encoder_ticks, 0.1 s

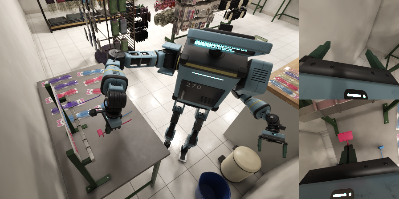R joints 121 52 -101 86 82 -89 -109, 565 -399 311, 22 -21 -95, -63 -78 3, 3. L joints -26 6 49 129 -94 43 -66, 277 482 142, 96 -2 -28, -8 -98 -19, 110. Torso joints 489. Base. Camera 895 -108 996, -65 -18 -74, -33 94 5
3421,2645,900,3031,2983,1038,813,3,1747,2112,2609,3511,975,2533,1302,110,489,0,0,2048

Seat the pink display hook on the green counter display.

3440,2577,927,2897,3010,1000,734,0,1746,2112,2609,3511,976,2533,1302,110,489,0,0,2048
